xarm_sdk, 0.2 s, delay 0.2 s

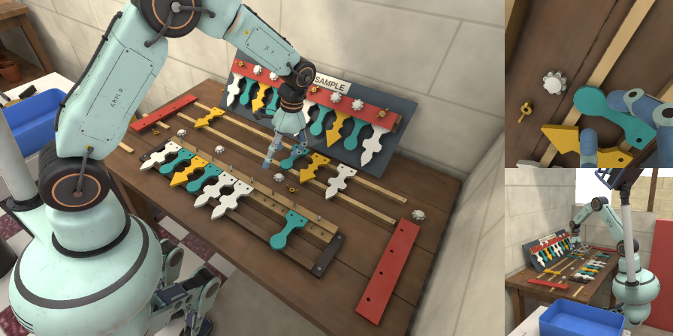R 437 -211 70, -10 0 -99, 99 -2 -10, 85, tips 0 -95 140, 24 14 147, -24 14 147. Base. Camera -144 -540 676, 55 43 -71, 60 -80 -2
arm.set_servo_cartesian([437.1, -211.0, 69.6, -174.0, -0.1, 88.6])
arm.set_gripper_position(508)
arm.move_thumb(0.0, -95.5, 140.4)
arm.move_index(24.3, 13.9, 146.9)
arm.move_middle(-24.3, 13.8, 147.2)
base.move(0.0, 0.0, 0.0)

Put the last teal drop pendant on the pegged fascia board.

arm.set_servo_cartesian([477.3, -219.3, 61.2, -174.6, 0.0, 88.6])
arm.set_gripper_position(509)
arm.move_index(24.4, 14.0, 146.9)
arm.move_middle(-24.1, 14.2, 147.4)
base.move(0.0, -0.2, 0.0)
